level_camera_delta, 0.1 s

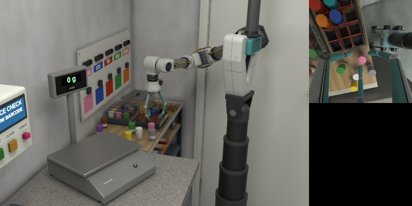R -7 779 1896, 0 100 -1, 47 -1 -88, 56, tips 0 -35 200, 30 17 199, -30 17 200. Base. Camera 878, 0 35 94, 100 0 0

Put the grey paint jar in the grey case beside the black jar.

R499500436501500500499t500500500i500500500m501499500 B500500500
